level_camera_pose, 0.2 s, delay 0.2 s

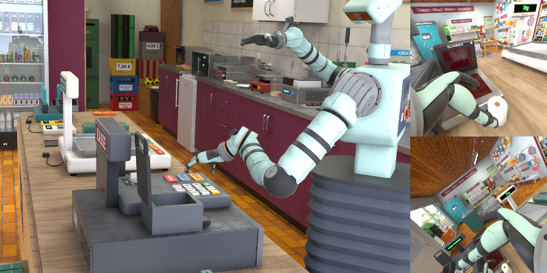R 186 63 1943, -27 12 -95, -96 5 28, 81, tips 13 -10 103, 18 89 104, 3 90 105. L 4 488 1756, -24 78 57, 95 6 31, 74, tips 12 4 105, 17 -83 106, 3 -83 106. Camera 595, 1 21 98, 100 -4 0
R546516736473512405404505528081t500500500i500500500m500500500 L501622689476578557595506531074t500500500i500500500m500500500

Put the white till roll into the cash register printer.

L500627692476578557595506531071t500498500i500501500m500501500
